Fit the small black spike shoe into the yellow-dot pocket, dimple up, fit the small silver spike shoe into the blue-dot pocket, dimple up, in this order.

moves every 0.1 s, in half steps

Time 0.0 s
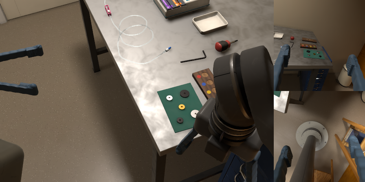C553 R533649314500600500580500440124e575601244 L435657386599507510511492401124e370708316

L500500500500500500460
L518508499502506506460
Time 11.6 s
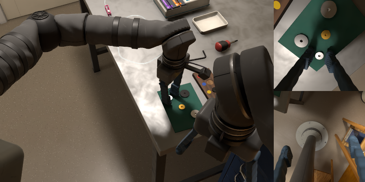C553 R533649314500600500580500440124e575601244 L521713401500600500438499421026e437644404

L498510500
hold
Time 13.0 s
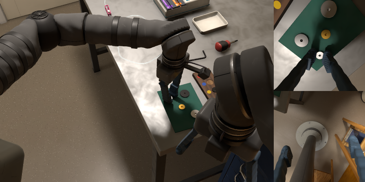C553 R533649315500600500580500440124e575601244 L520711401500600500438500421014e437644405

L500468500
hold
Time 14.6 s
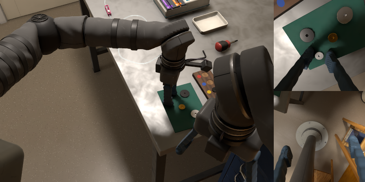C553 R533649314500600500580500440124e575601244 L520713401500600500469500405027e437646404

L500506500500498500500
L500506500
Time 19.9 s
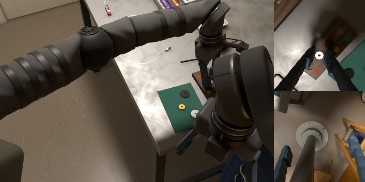C553 R533649314500600500580500440124e575601244 L553710415512599490438500421022e471638384

L500436500
L500454500
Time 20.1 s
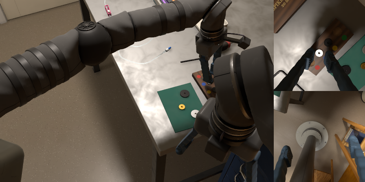C553 R533649314500600500580500440124e575601244 L553704415513599491438500421022e469636386

L500482500
hold
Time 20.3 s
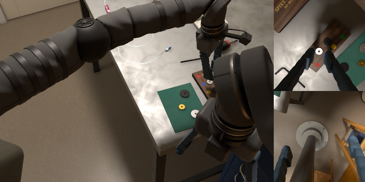C553 R533649314500600500580500440124e575601244 L553702415513599490438500421022e469634386

L500498498
hold
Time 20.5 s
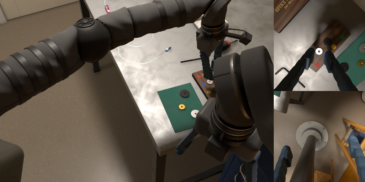C553 R533649314500600500580500440124e575601244 L553702415513599490438500421022e470634386

hold
hold
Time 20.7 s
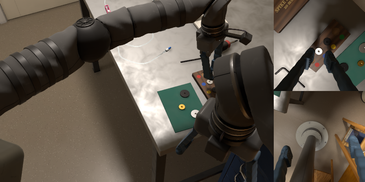C553 R533649314500600500580500440124e575601244 L553701415513599490438500421022e469634387

L502482500491498487538
L502462500482496475500
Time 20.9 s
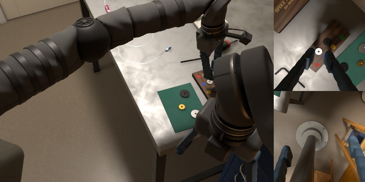C553 R533649314500600500580500440124e575601244 L553701415513599490438500421022e468634387

L496440506477494464500
L487428507473494462500
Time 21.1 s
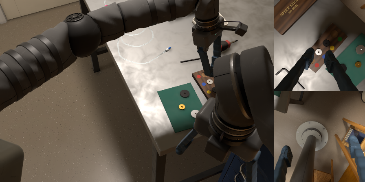C553 R533649315500600500580500440124e575601244 L553696415524596483440501420031e461636393

L481422511473494460500e406528553
L475420516471496460500
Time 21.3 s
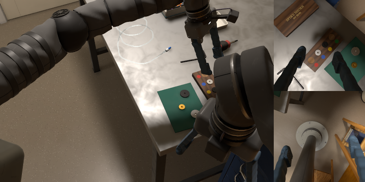C553 R533649314500600500580500440124e575601244 L552689416535591476441501419060e453637398

L473430518471496460500
L473438518473494460500
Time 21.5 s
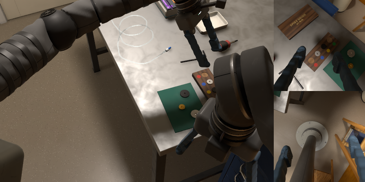C553 R533649314500600500580500440124e575601244 L550683418546583469443501418060e446640402

L477450514473494460500
L481462513475494462500
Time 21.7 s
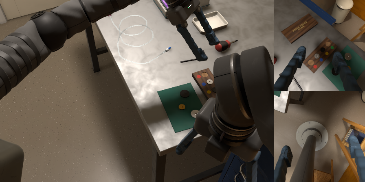C553 R533649314500600500580500440124e575601244 L548678419556575464444501417060e439644404

L487478509482498475500
L494490504489500487500
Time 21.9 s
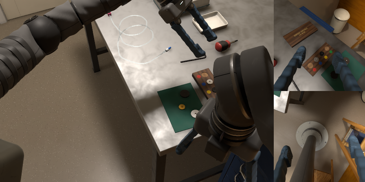C553 R533649315500600500580500440124e575601244 L546676420563567460446501416060e434648405

hold
hold
